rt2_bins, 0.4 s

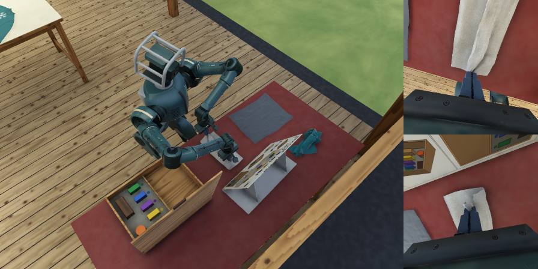R 485 -86 58, 6 13 -99, -35 -93 -14, 2. L 293 -7 74, 5 13 -99, -33 -93 -14, 2. Base. Camera 803 -847 1485, -31 48 -82, 86 50 -3

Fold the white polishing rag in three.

0 134 139 119 140 122 128 255 136 144 114 140 122 128 255 128 128 128
